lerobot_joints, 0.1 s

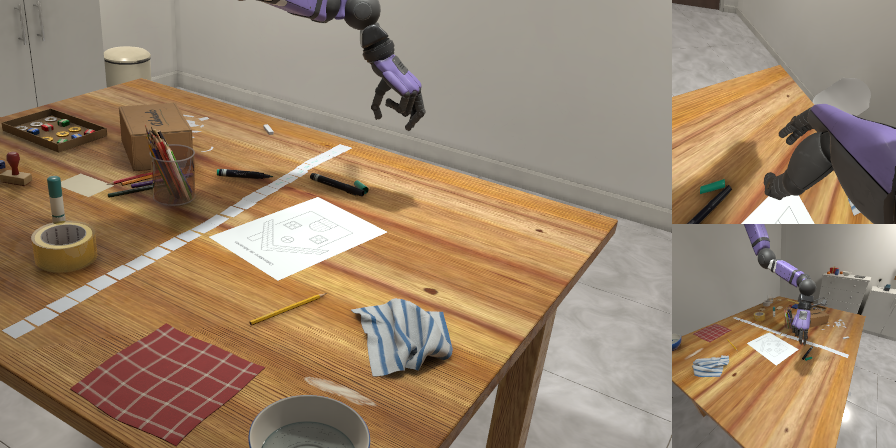R joints -89 19 59 53 -56 24, 145 488 200, -15 0 -99, 95 28 -14, 55, tips 15 12 122, 24 83 123, 6 81 123, -9 32 78, -18 32 71. Torso joints 557. Base. Camera 857 -841 727, -47 75 -46, 83 56 6
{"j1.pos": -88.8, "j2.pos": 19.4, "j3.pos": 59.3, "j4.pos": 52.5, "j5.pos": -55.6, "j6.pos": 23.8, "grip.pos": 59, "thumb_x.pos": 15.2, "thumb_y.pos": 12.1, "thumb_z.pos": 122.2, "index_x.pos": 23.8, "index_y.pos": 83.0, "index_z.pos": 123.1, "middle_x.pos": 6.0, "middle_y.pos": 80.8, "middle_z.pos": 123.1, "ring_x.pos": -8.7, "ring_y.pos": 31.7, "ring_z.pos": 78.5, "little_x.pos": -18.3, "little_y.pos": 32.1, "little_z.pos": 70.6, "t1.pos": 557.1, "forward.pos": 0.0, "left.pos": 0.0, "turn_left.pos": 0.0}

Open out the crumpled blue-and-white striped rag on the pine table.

{"j1.pos": -79.3, "j2.pos": 13.6, "j3.pos": 67.9, "j4.pos": 35.2, "j5.pos": -55.5, "j6.pos": 22.6, "grip.pos": 43, "thumb_x.pos": 15.2, "thumb_y.pos": 17.0, "thumb_z.pos": 122.2, "index_x.pos": 23.8, "index_y.pos": 71.9, "index_z.pos": 123.1, "middle_x.pos": 6.0, "middle_y.pos": 68.2, "middle_z.pos": 123.1, "ring_x.pos": -9.2, "ring_y.pos": 31.5, "ring_z.pos": 78.0, "little_x.pos": -17.6, "little_y.pos": 32.2, "little_z.pos": 70.8, "t1.pos": 557.1, "forward.pos": 0.0, "left.pos": 0.0, "turn_left.pos": 0.0}
